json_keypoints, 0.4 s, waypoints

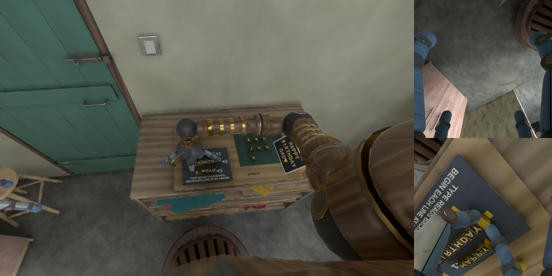R 510 -57 49, 0 0 -100, 98 -19 0, 19, tips 0 -19 179, 141 0 162, 0 20 179, -141 0 162. L 365 555 300, 0 0 -100, 0 -100 0, 195, tips 0 110 179, 110 0 179, 0 -110 179, -110 0 179. Base. Head -16 55. Camera 104 -17 847, 55 -16 -82, -28 -96 0
{"right": {"points": [510.1, -56.5, 169.4, 490.6, -53.4, 49.5, 528.9, -60.6, 49.4], "thumb": [0.0, -18.9, 179.2], "index": [141.3, 0.0, 161.7], "middle": [-0.3, 19.6, 179.5], "ring": [-141.2, 0.0, 161.9]}, "left": {"points": [365.4, 555.6, 420.0, 365.2, 447.7, 300.2, 365.1, 663.1, 299.8], "thumb": [0.0, 109.8, 178.8], "index": [109.8, 0.0, 178.8], "middle": [0.0, -109.8, 178.8], "ring": [-109.8, 0.0, 178.8]}, "base": [0.0, 0.0, 0.000], "head": [-0.282, 0.960]}

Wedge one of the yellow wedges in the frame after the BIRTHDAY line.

{"right": {"points": [510.0, -56.2, 176.1, 487.7, -52.6, 56.2, 531.8, -60.9, 56.1], "thumb": [0.0, -22.5, 178.5], "index": [141.5, 0.0, 161.5], "middle": [-0.3, 23.2, 179.1], "ring": [-141.4, 0.0, 162.0]}, "left": {"points": [365.2, 555.5, 419.8, 365.1, 447.7, 299.9, 365.0, 663.1, 299.7]}, "head": [-0.280, 0.959]}
